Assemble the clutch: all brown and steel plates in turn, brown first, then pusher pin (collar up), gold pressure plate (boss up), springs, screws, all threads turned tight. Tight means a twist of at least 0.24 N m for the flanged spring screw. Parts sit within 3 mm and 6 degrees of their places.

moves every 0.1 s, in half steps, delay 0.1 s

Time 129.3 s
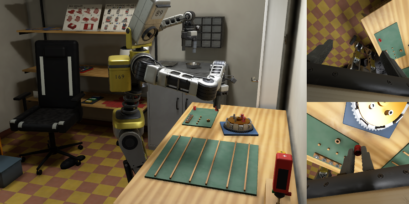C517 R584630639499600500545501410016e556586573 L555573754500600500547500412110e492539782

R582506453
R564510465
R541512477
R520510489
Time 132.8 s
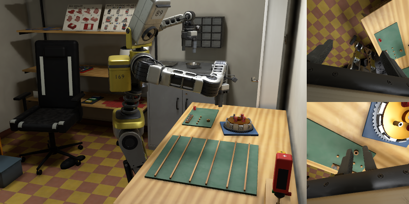C517 R586633660501600500539500408023e562587591 L555573754500600500547500412110e492539782

R448500595e505510579
R450504596500504500503e500512588
R447506596500504500500
R448510595500504500500
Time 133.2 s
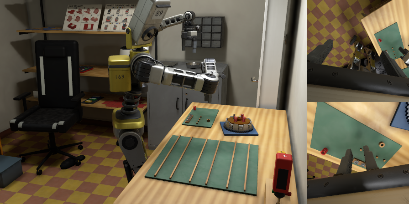C517 R575634681500600500536500407026e564589608 L555573754500600500547500412110e492539782

R449514593500504500500
R451522590500504500500
R455534583502504501500
R467540562502504501500
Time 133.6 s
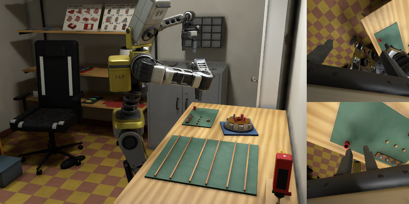C517 R564637701500600500533500406026e561589627 L555573754500600500547500412110e492539782

R482542536
R494530515
R498514503
R500502500
